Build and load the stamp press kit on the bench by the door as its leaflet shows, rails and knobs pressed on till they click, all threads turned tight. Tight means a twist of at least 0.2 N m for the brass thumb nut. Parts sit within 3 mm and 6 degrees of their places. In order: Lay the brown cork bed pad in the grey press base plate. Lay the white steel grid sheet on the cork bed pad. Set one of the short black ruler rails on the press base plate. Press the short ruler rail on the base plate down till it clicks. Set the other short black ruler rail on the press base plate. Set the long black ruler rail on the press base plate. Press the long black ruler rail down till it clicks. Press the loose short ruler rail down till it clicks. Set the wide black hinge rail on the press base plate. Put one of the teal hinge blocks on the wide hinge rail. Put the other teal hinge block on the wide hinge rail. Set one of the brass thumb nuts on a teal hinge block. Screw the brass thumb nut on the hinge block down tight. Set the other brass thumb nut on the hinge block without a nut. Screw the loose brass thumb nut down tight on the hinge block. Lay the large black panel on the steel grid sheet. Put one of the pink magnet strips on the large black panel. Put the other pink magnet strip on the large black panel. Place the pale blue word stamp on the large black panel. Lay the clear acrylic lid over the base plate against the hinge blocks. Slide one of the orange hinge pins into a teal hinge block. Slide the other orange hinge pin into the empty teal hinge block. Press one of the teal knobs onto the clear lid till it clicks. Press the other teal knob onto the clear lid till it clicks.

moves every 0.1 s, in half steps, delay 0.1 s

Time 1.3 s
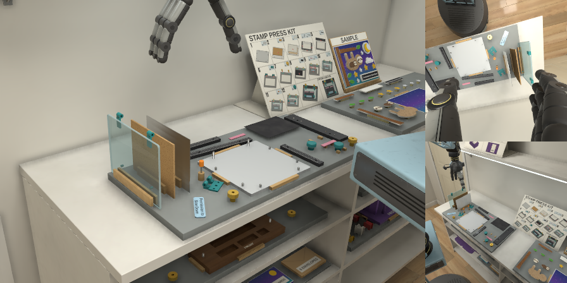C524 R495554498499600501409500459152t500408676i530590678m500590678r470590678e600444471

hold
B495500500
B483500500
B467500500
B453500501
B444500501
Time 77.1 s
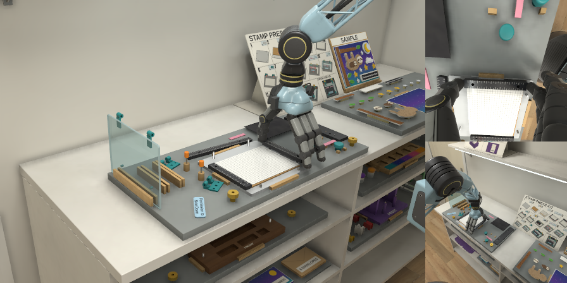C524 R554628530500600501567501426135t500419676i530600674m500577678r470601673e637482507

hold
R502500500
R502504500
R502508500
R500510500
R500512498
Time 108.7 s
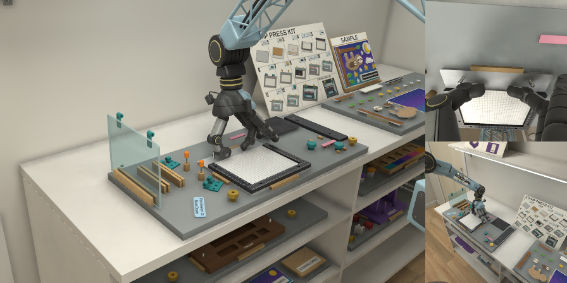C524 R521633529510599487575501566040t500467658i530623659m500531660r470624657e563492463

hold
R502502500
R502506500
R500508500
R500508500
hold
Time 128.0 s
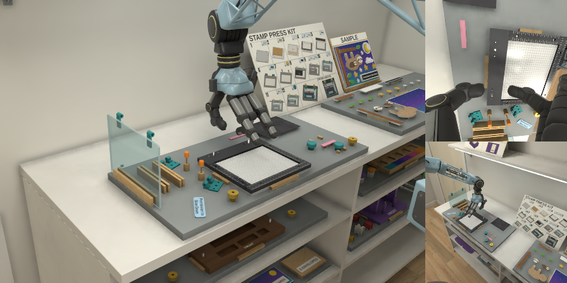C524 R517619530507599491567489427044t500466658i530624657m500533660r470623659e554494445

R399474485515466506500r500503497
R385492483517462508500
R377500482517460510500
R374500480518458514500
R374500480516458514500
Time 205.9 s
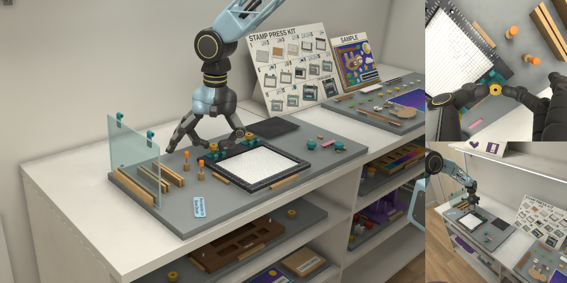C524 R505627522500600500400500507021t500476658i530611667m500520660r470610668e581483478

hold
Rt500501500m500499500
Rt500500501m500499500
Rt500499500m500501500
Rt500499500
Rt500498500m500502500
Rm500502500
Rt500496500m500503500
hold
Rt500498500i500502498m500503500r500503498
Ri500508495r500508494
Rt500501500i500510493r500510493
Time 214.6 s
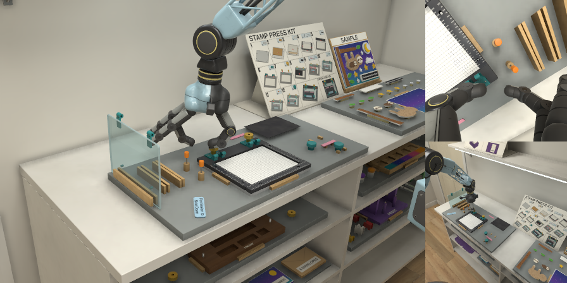C524 R496624519489599500401489494033t500470659i530625657m500526660r470625657e584482479

R504506534t500501501
R522506529t500501501
R532506512
R536504497t500499501
R527504478
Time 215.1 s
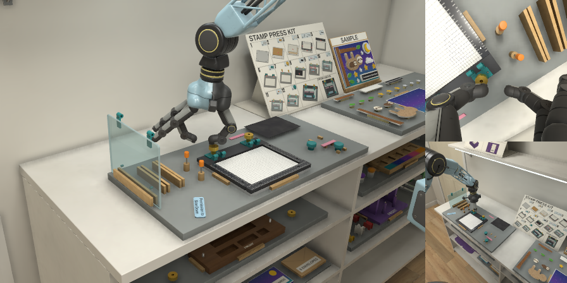C524 R499624524489599500401489494029t500474658i530625657m500526660r470625657e585483482

R516504468
R497504464t500497502
R482504470
R470504486
R466506502
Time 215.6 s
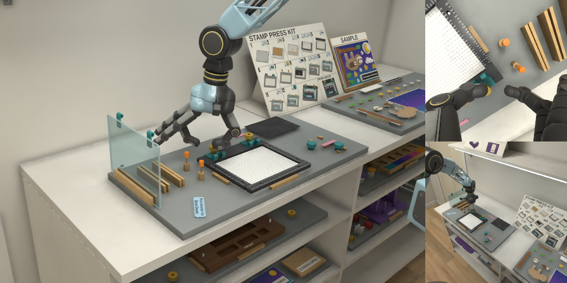C524 R499624518488599500401489494030t500472658i530625657m500526660r470625657e586480480

R472506520
R486506530
R504506534
R520506530
R532506512t500499501
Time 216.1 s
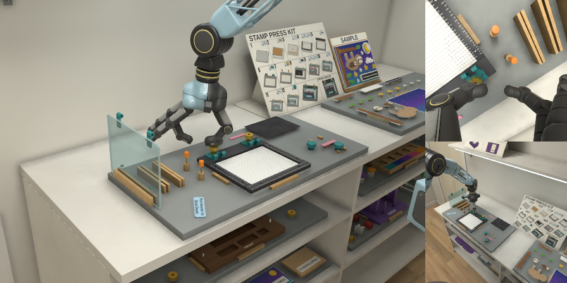C524 R496624523489599500401489494030t500472658i530625657m500526660r470625657e584484481

R536504495
R529504478
R516504468t500497502
R495504464t500496502
R480504470
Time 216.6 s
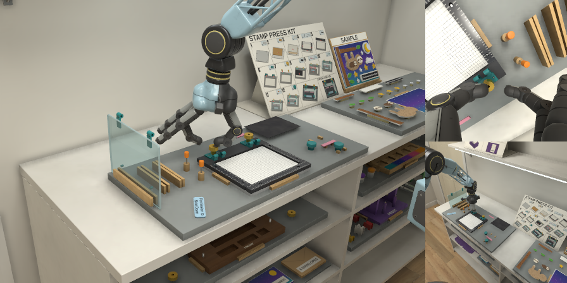C524 R501624521488599500401488494029t500473657i530625657m500526660r470625657e587481481

R470504486
R466506502
R472506520
R486506530t500500501
R504506534
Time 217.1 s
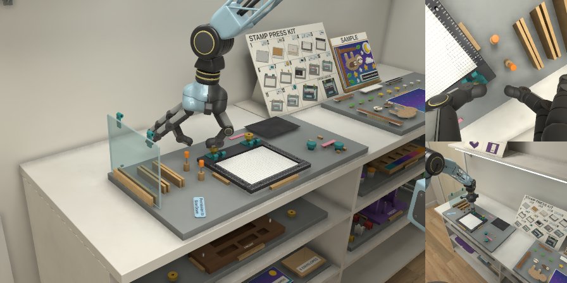C524 R495624520489599500401489494032t500470658i530625657m500526660r470625657e583483480

R520506530t500500501
R534506512t500500501
R538504495
R529504478t500498502
R516504468
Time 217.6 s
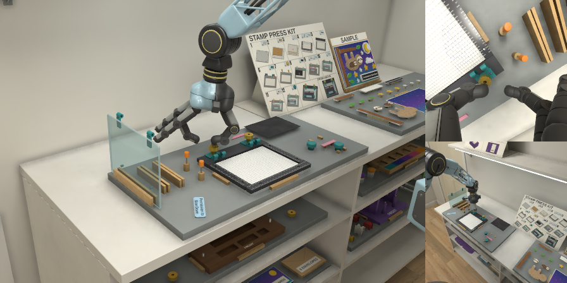C524 R500625524488599500401488494028t500474657i530625657m500526660r470625657e586483482

R496504466
R480504470t500497502
R468504484t500497502
R466506500
R472506520
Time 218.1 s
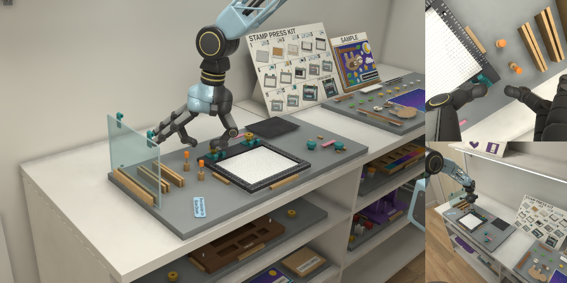C524 R498624518489599500401489494031t500471658i530625657m500526660r470625657e585481479

R486506532
R504506534
R522506527
R532506510t500499501
R532506496
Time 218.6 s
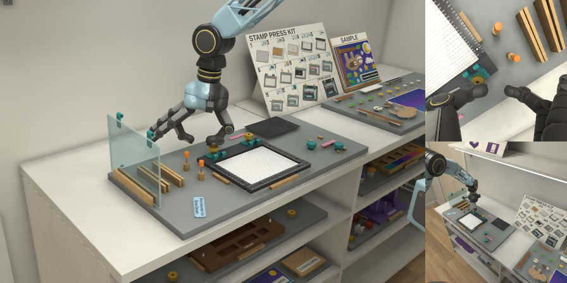C524 R496624524489599500401489494030t500473658i530625657m500526660r470625657e584484482

R521504491
hold
R504504498
Rt500496503
hold
R502500500
R502490500t500495503
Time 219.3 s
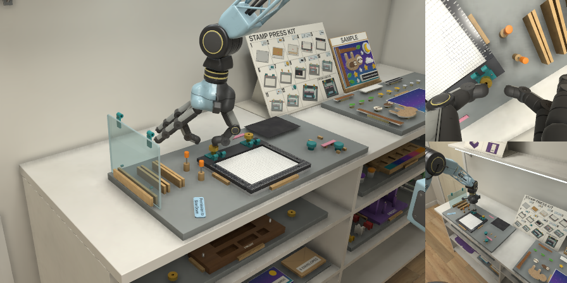C524 R500625523488599500401488494029t500474657i530625657m500526660r470625657e587482482

R508488499499500496500
R517490494501500490500t500498500
R525498491502500486500t500501499
R525504489502500484500t500503498
R519506493500500488500
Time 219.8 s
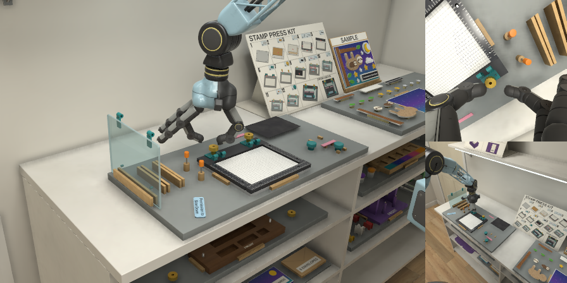C524 R503623522494600500400494494032t500470659i530625657m500526660r470625657e586481480

R508510497
R502510500
R502510500
R500508500
R500504500
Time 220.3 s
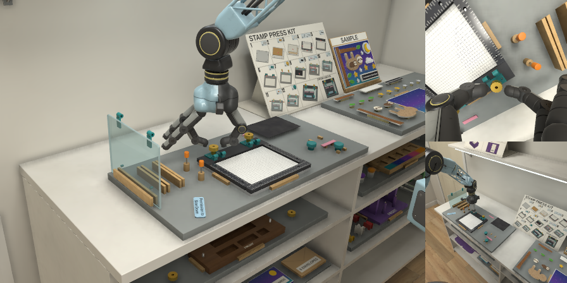C524 R506625521499600500400499494030t500472658i530625657m500526660r470625657e584482479

hold
hold
Rt500501500m500498500
Rt500504500m500495500
hold
Rt500504500m500495500
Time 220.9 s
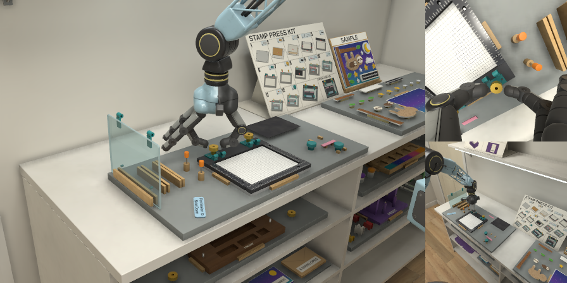C524 R506626521499600500400499494028t500473658i530625657m500524660r470625657e584482479

Rt500504500m500495500
Rm500495500
Rt500504499m500499500
Rt500504499m500500499
Rt500504499
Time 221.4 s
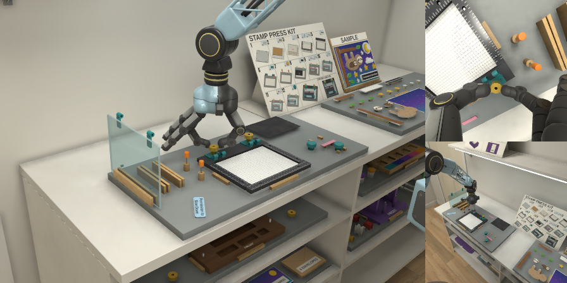C524 R505626521499600500400499494018t500477659i530625657m500519661r470625657e584482479

Rt500499499m500498499
Rt500504497i500497502m500488495r500497503
Rt500510494i500494505m500479489r500493506
Rt500515491i500493506m500473484
Ri500492506r500492506
Rt500516490i500492506r500492506
